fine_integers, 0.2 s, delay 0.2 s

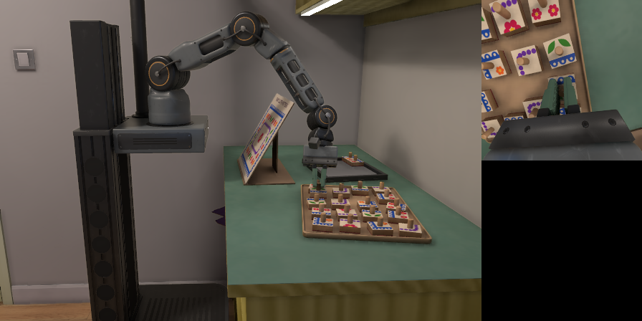R 510 -280 56, -9 -40 -91, -98 22 1, 11. Base. Camera 247 -1405 406, 4 97 -24, 100 -4 0
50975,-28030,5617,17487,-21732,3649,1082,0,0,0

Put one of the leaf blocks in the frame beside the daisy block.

53548,-24527,10236,20070,-19743,4225,0,12,0,5
